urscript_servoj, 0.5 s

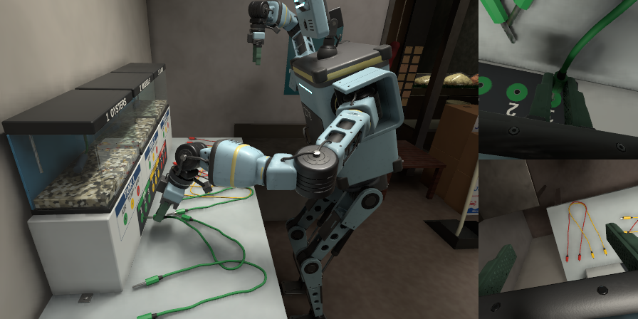R joints 23 126 34 119 -40 98 -136, 295 -316 401, 0 0 -100, 0 100 0, 110. L joints 85 52 -69 83 60 -64 32, 642 381 53, 48 1 -88, -1 100 1, 14. Torso joints 456. Base. Camera 479 1061 545, -8 -90 -42, -100 7 3
servoj([0.3954, 2.2049, 0.5963, 2.0815, -0.7065, 1.7040, -2.3796]) # right
rq_move(0) # right
servoj([1.4882, 0.9092, -1.1972, 1.4463, 1.0403, -1.1214, 0.5571]) # left
rq_move(221) # left
set_torso([0.456])
set_base([0.000, 0.000, 0.0000])

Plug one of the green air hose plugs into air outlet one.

servoj([0.3890, 2.2081, 0.5964, 2.0774, -0.7079, 1.7015, -2.3826]) # right
servoj([1.5110, 0.8383, -1.1917, 1.3220, 1.0517, -1.1132, 0.4951]) # left
rq_move(255) # left
